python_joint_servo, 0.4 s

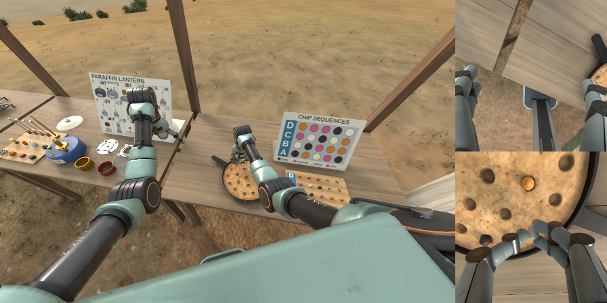R joints 32 -5 56 -4 -89 -64, 586 -196 63, 0 0 -100, 41 91 0, 5, tips 0 -12 145, 12 10 146, -12 10 147. L joints 48 -10 65 -8 -114 95, 628 152 267, 0 0 -100, 0 -100 0, 126, tips 0 75 145, 12 -74 147, -12 -74 147. Torso joints 859. Base. Camera 129 -17 793, 59 -14 -79, -23 -97 0
right.servo_j([0.567, -0.079, 0.985, -0.066, -1.547, -1.109])
right.gripper.move(0.005)
right.move_thumb(0.000, -0.012, 0.145)
right.move_index(0.012, 0.010, 0.146)
right.move_middle(-0.012, 0.010, 0.147)
left.servo_j([0.844, -0.181, 1.142, -0.132, -1.991, 1.654])
left.gripper.move(0.126)
left.move_thumb(0.000, 0.075, 0.145)
left.move_index(0.012, -0.074, 0.147)
left.move_middle(-0.012, -0.074, 0.147)
torso.move(0.859)
base.move(0.000, 0.000, 0.000)

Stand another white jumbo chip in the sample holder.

right.servo_j([0.414, 0.058, 1.293, 0.054, -1.703, -1.167])
right.gripper.move(0.000)
right.move_thumb(0.000, -0.003, 0.142)
right.move_index(0.012, 0.003, 0.144)
right.move_middle(-0.012, 0.003, 0.144)
left.servo_j([0.845, -0.181, 1.142, -0.132, -1.990, 1.654])
